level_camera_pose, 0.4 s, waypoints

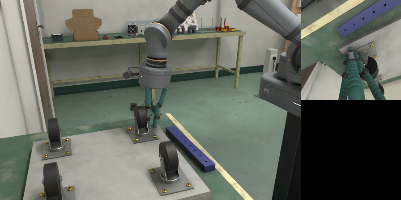R -10 389 799, -12 99 -1, 55 6 -83, 20. Base. Camera 1215, -1 36 93, 100 2 0
R497597450488599499555506417020 B500500500

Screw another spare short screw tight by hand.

R497597451493599491598505479020
